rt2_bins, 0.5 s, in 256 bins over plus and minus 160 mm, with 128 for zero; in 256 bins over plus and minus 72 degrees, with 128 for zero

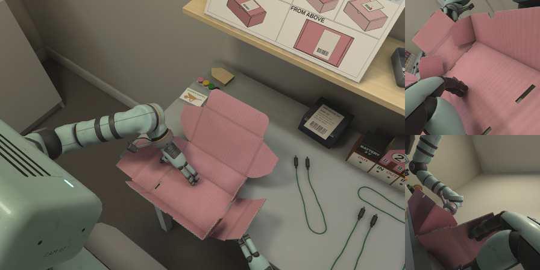R 340 -196 853, 45 68 -58, 18 57 80, 51, tips 13 14 106, 17 73 107, 4 80 106. L 419 85 807, -2 -2 -100, 0 100 -2, 81, tips 13 22 97, 18 -100 97, 3 -100 99. Base. Camera 118 -226 1653, 45 32 -83, 59 -81 0

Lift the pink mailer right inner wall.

0 161 172 157 111 118 162 71 127 108 127 129 138 126 128 129 127 129 128 128 128 128 128 0 128 128 128 128 128 128 128 128 128 128 128 128
